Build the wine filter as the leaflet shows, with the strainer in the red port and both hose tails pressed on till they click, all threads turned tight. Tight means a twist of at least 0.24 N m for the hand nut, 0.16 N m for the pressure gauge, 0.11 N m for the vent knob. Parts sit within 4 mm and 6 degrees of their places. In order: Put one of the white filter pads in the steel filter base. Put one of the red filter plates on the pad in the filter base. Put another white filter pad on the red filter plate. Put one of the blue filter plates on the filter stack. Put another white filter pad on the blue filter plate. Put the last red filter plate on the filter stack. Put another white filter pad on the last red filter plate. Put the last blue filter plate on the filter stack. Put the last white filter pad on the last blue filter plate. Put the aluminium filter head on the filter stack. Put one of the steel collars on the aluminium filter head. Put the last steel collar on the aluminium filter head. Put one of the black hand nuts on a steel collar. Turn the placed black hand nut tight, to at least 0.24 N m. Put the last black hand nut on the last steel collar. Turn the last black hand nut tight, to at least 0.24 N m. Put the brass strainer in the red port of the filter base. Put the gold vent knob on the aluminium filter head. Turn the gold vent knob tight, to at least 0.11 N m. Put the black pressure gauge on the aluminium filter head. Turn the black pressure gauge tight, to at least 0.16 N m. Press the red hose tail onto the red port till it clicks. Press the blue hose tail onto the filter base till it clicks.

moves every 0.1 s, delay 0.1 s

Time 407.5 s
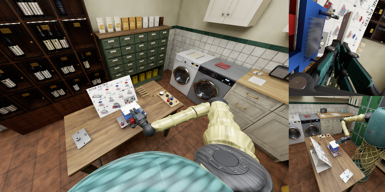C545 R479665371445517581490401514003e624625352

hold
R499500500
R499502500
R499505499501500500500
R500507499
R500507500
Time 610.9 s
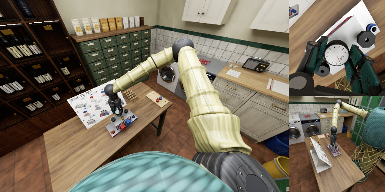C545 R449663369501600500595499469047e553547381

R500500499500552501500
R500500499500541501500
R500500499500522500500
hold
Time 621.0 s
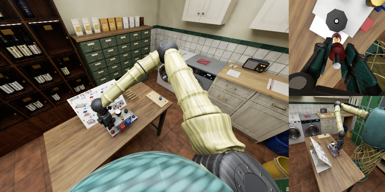C545 R437669340500600499585500448028e533549381

R499524500
R500517499
R500509499
R500503500
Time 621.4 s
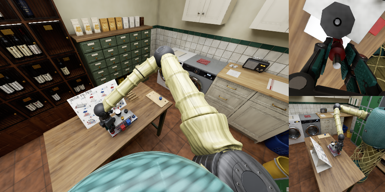C545 R437679340500600499585500448028e530556381

R500501500
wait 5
R500500500
hold
hold
R500501500
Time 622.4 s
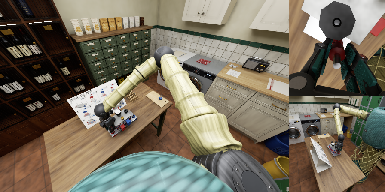C545 R437679340500600500585500448028e529557381

R500502501
R500504501
R500506500
R500509499
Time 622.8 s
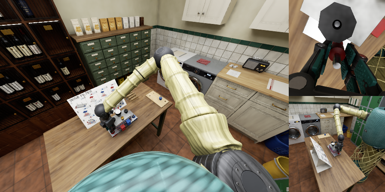C545 R437681340500600500585500448028e529557382

R500510500
R500509500
R500506500
R500504500
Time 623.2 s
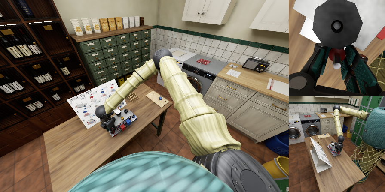C545 R437684340500600500585500448028e528560382

hold
hold
R499502499
R499501499
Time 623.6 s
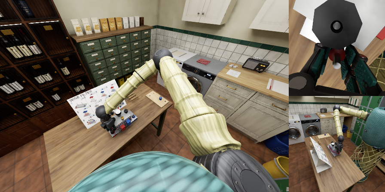C545 R437684340500600499585500448028e528560382

R499499499
R500497500
R500498500
R500501500e502504501
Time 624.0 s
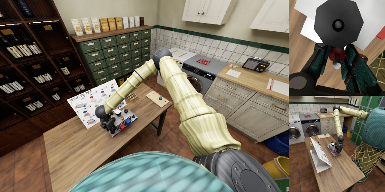C545 R437684340500600500585500448028e528560382

R500503500
R500504500
R500503499
hold
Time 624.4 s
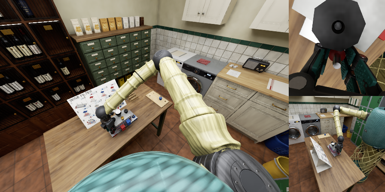C545 R437685340500600500585500448028e528561382

hold
hold
R500503500
R500506500
R500509500
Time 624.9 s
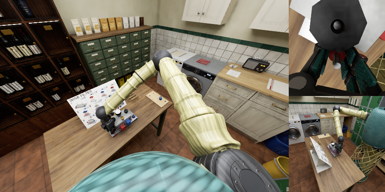C545 R437686340500600500585500448028e528562382

R500510500
R500510500
R500511500
R500512500
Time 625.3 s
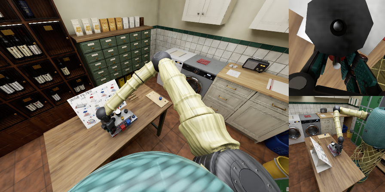C545 R437688341500600500585500448028e527563382

R500511500
R500507500
R500503500
R500500500
R500497500
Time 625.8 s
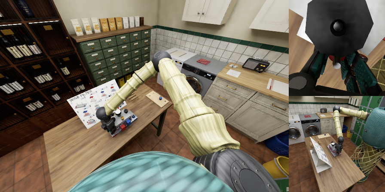C545 R437688340500600500585500448028e527563382

hold
hold
R500497500500500500505
hold
R500496500500500500510
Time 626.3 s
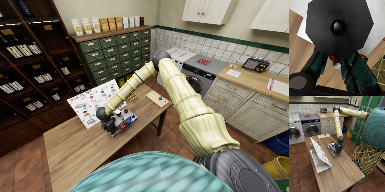C545 R437688340500600500585500448029e527563382

R500494500500500500506
R501492499500500500505
R500487499
R500480500
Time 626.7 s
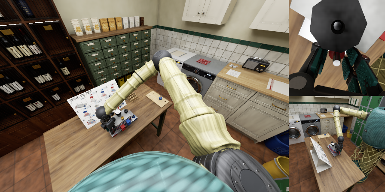C545 R437685340500600500585500448036e528561382

R500473500
R500468500
R500466500
R502466502
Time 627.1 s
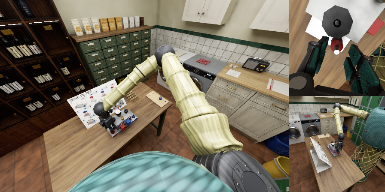C545 R437674340500600500585500448044e531554381

R507465506
R515465512e529482499
R523466520
R532470528
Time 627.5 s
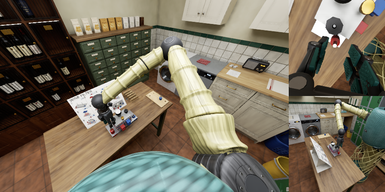C545 R441659343500600500585500448044e540544380

R538475534
R542484537
R544492539e555500495
R545497541e555505494
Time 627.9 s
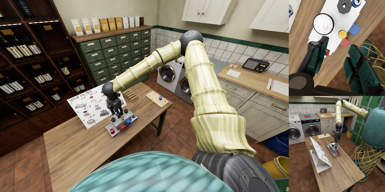C545 R456649357499600500585500448044e562539379

R546499541e553507492
R547500541e551506490
R547500541e549506488
R546500541e545507487
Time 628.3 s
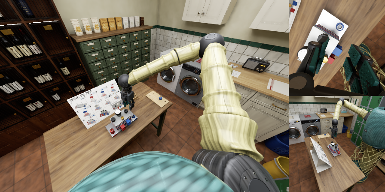C545 R476648374500600499585500448044e586541375

R546500541501501499500e543507486
R546500541e539508486
R546500541e536510486
R546502541
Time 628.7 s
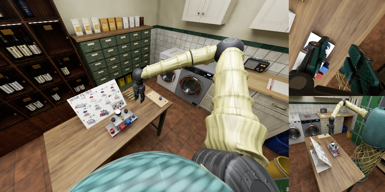C545 R496648392500600499585500447044e605545369

R545505540
R543511539
R541519537
R540526536
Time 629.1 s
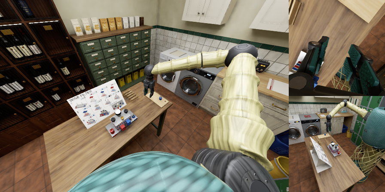C545 R515650409500600499585500447044e617549364

R538531535
R538535534
R537535533e506521500
R535533532
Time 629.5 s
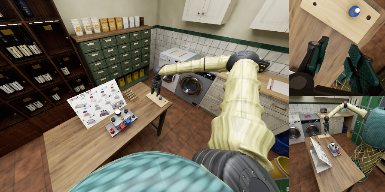C545 R533663424500600499585499447044e622556362

R532530529501501500500
R525523523
R516516515
R508508508
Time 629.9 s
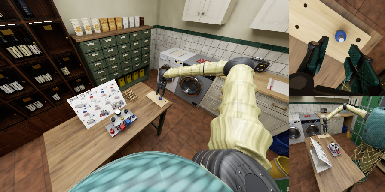C545 R547676436500600499585499447044e623563363

R503504504
R501501501
hold
hold
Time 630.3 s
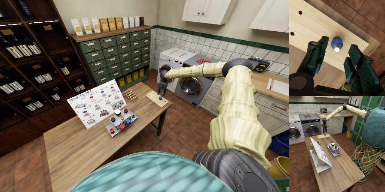C545 R549679439500600499585500447044e623565363

hold
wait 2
R498499499
hold
hold
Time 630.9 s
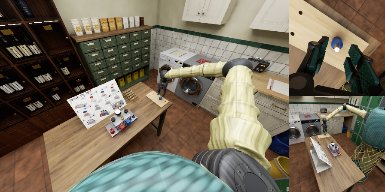C545 R549679439500600499585500447044e623565363

hold
R500502499
R500506499
R500513499
R499518499
